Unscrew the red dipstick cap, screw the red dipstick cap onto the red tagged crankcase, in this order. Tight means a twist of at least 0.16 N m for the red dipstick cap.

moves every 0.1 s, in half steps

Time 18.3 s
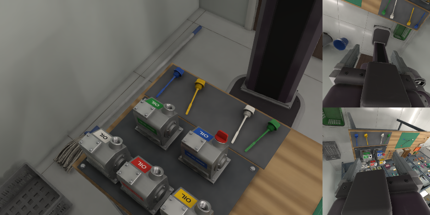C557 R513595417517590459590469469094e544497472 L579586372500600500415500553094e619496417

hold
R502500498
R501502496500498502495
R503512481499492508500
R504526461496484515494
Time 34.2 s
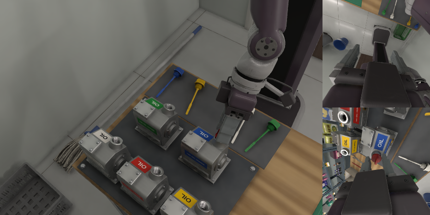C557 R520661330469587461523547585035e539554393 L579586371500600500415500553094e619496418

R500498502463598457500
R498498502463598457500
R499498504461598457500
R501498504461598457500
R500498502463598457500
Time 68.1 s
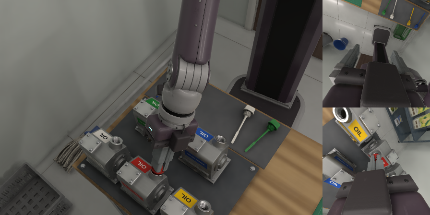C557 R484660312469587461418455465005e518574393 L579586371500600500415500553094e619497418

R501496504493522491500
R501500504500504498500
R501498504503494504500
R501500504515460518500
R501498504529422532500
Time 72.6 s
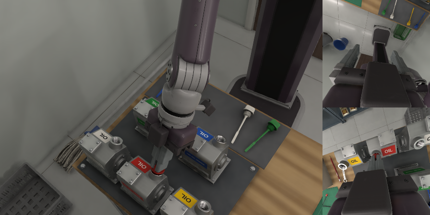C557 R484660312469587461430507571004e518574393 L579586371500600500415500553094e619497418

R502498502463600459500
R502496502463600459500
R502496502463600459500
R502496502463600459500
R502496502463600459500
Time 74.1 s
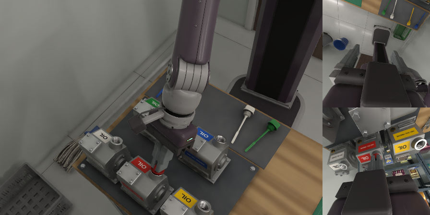C557 R484660312469587461562487423004e518575393 L579586371500600500415500553094e619497418

R500496502463600459500
R500494502463598459500
R500494502463598459500
R500496502463600459500
R500496502465600459500
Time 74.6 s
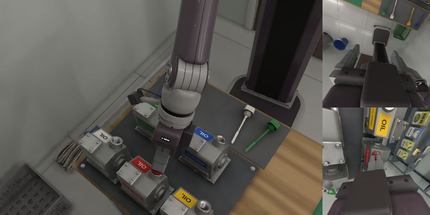C557 R484660312470587460469452418004e518575393 L579586371500600500415500553094e619497418

R500496502465600459500
R500496502465600459500e502500498
R500496502468594462531
R501496504480560477500
R501496504493522493500
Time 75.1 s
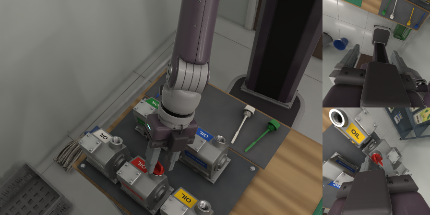C557 R484660312469587461413457475035e518575393 L579586371500600500415500553094e619497418

hold
R503500504503494504500
R503500504515460516500
R501498504529422532500
R498498502535404541500
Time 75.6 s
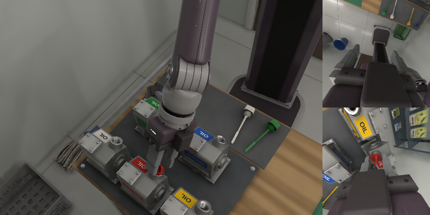C557 R484660312469587461437450440035e518574393 L579586371500600500415500553094e619497418

R500498502535400543500
R500498502535400543500
R500498502537402541500
R501498504537402541500
R501498504535402541500
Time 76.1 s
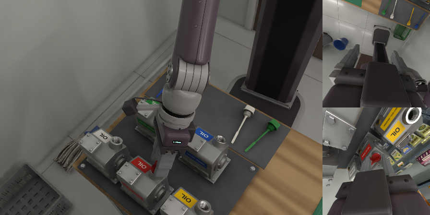C557 R484660312469587461530470409035e518575393 L579586371500600500415500553094e619497418

R500498502535400543500
R500498502535400543500
R500496502535400541500
R500498502537402541500
R500498502535402541500
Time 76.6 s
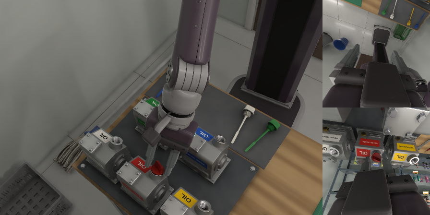C557 R484660312469587461593520469035e518575393 L579586371500600500415500553094e619497418

R501498504535400543500
R501498504535400543500
R502498502537402541500
R500498502537402541500
R500498502535400541500
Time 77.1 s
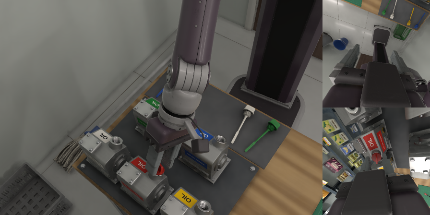C557 R484660312469587461563550560035e518575393 L579586371500600500415500553094e619497418

R501498504535400541500
R501498504537402543500
R500498502537402543500
R500498502535402541500
R501498504535402541500
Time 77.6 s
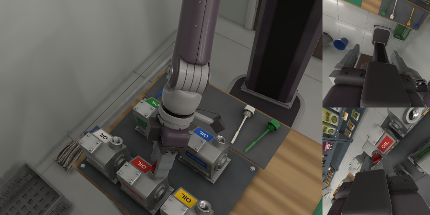C557 R484660312469586461479534592035e518575393 L579586371500600500415500553094e619497418

R501498504537402541500
R500498502537400543500
R500498502535400543500
R501498504537400541500
R500498502534408539500
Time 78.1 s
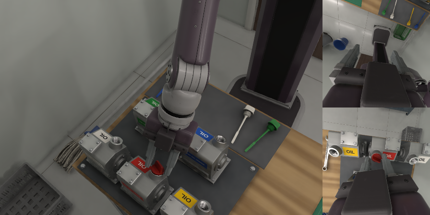C557 R484660312469587461407481531035e518575393 L579586371500600500415500553094e619497418

R500498502520442525500
hold
hold
R500496502500500500500
hold
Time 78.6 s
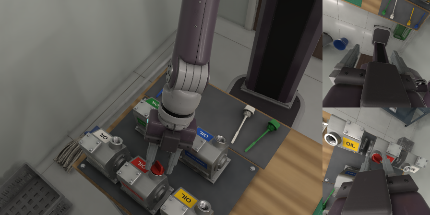C557 R484660312469586460405472513035e518575393 L579586371500600500415500553094e619497418

hold
R501498504500500500465
hold
hold
R500498502
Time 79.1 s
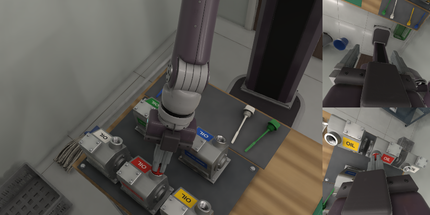C557 R484660312469587461405472513004e518575393 L579586371500600500415500553094e619497418

R500498502498508498500
R500498502485540484500
R500498502473576468500
R500498502466594461500
R500498502465596459500
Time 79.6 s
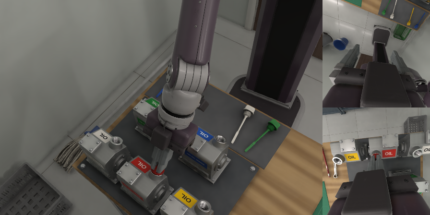C557 R484660312469587461423501564004e518575393 L579586371500600500415500553094e619497418

R502498502465596459500
R502498502463598459500
R502498502465598459500
R502498502466596461500
R502498502466596461500
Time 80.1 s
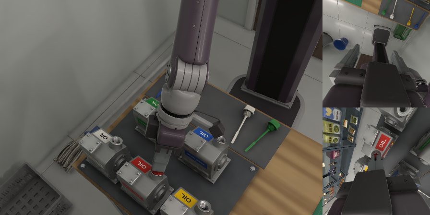C557 R484660312469587461508543590004e518575393 L579586371500600500415500553094e619497418

R502498502464598461500
R502498502466598461500
R502498500466596461500
R502498500465598459500
R502498500465598459500
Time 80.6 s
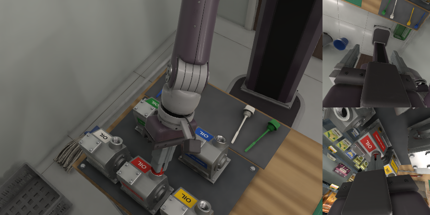C557 R484660312469587461585544529004e518576393 L579586372500600500415500553094e619497418

R502496500465598459500
R502496500466596461500e500496498
R502496500465596459500
R502496500465598459500
R502496500465598459500
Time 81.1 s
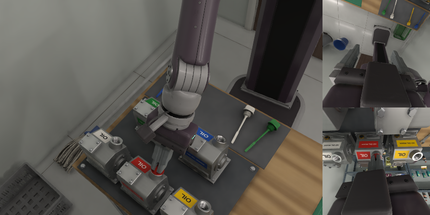C557 R484660312469587461585507448004e518576393 L579586371500600500415500553094e619497418

R500496500465596459500
R500496500463596459500
R500496500464596461500
R500496500466598461500
R500496502468590462531
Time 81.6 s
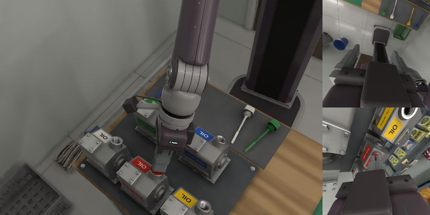C557 R484660312469587461509462408004e518576393 L579586371500600500415500553094e619497418

R500496502478558477500
hold
hold
R500498502503494504500
R500498502513462516500
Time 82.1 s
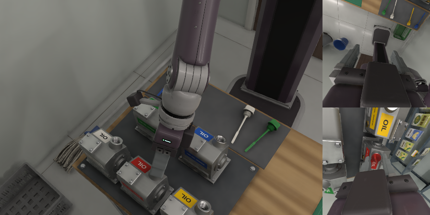C557 R484660312469587461483455413035e518576393 L579586371500600500415500553094e619497418

R500498502525428531500
R500498502532410538500
R501498504534408539500
R501498504532408539500
R501498504532408539500
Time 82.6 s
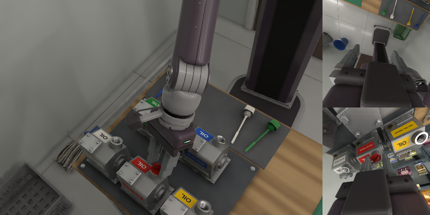C557 R484660312469587461567491427035e518576393 L579586371500600500415500553094e619497418

R500498502532408539500
R500498502534408537500
R500500502534408537500
R500498502532408539500
R500496502532408539500
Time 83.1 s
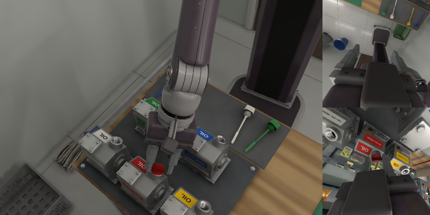C557 R484660312469587461593536505035e518576393 L579586371500600500415500553094e619497418

R501498504532408539500
R501498504532408538500
R500498502532416536500
R500498502520446523500
hold
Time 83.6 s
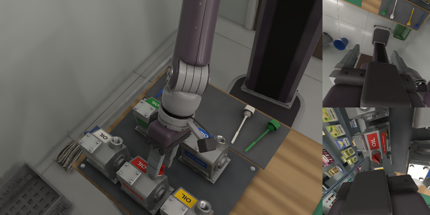C557 R484660312469587461556550566035e518576393 L579586371500600500415500553094e619497418

hold
hold
R501500504
R499502504500500500465
hold
hold
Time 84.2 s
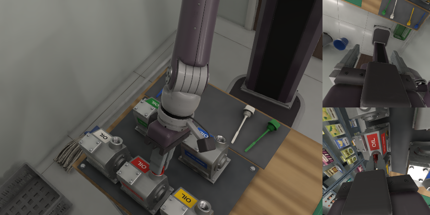C557 R483661312469587461555550567004e518576393 L579586371500600500415500553094e619497418

hold
R500500502498506498500
R500500502490530487500
R500500502480556475500
R500500502473570470500
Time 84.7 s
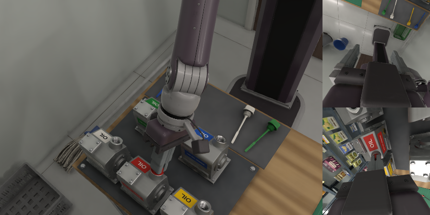C557 R483661312469587461572548550004e518577393 L579586372500600500415500553094e619497418

R500500502473572470500
R500500502475568471500
R500500502478562475500
R498500502483550480500
R500498502487540484500
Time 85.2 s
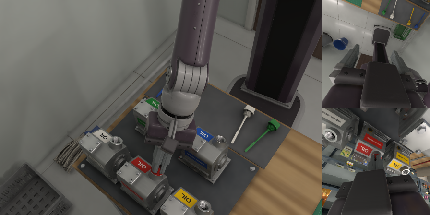C557 R483661312469586460595530492004e518577393 L579586372500600500415500553094e619497418

R500498502490528487500
R500498502495520493500
hold
hold
hold
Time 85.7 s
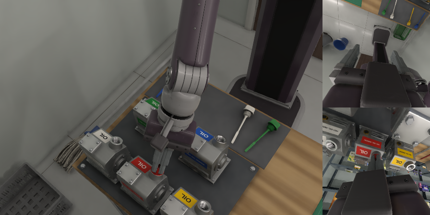C557 R483661312469587461594523477004e518577393 L579586371500600500415500553094e619497418

R498498502500502500520
hold
R501498504
hold
R503496504500500500503
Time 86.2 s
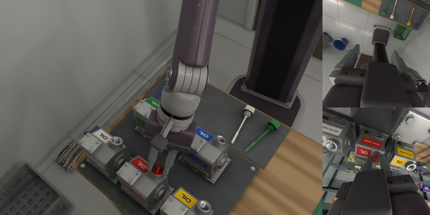C557 R483661312469587461594523476024e518577393 L579586371500600500415500553094e619497418

R503494504
R503488508500500500517
R508472515
R516454524500500500525
R525434531
